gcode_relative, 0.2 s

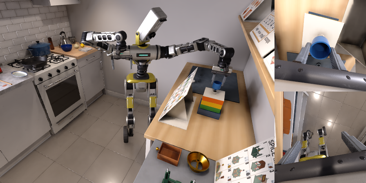R 364 -173 1185, 0 0 -100, 0 -100 0, 110. L 498 462 1114, -1 0 -100, -53 -85 0, 51. Base. Camera 1391 -141 1632, -84 6 -53, 7 100 0

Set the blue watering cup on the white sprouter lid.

T2 G91 G1 X4.8 Y-2.0 Z-0.7 A0.0 B0.0 C0.0 S40.7
